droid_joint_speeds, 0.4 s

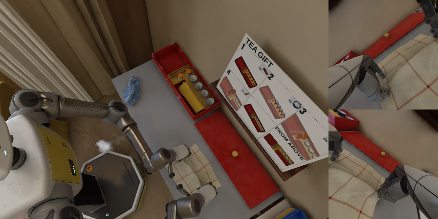R joints 30 75 -63 116 25 -48 72, 579 -381 51, 0 0 -100, 100 1 0, 0, tips 17 43 135, 23 53 135, 6 54 135, -12 52 132. L joints 50 -1 -74 80 10 -88 87, 574 -183 16, 0 0 -100, -100 0 0, 19, tips 14 -26 134, 16 -76 136, 7 -47 80, -11 -43 72. Torso joints 761. Base. Camera 448 -347 1169, 14 37 -92, 88 -48 -6

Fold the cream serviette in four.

[0.00, 0.00, 0.00, 0.00, 0.00, 0.00, 0.00, 1.00, 0.000, 0.000, -0.002, 0.000, 0.000, 0.000, 0.000, 0.000, 0.000, 0.000, 0.000, 0.000, 0.00, 0.00, 0.00, -0.02, 0.00, 0.01, 0.00, 0.87, 0.002, -0.014, 0.000, -0.001, 0.014, 0.001, 0.000, 0.000, 0.000, 0.000, 0.000, 0.000, -0.001, 0.000, 0.000, 0.000]
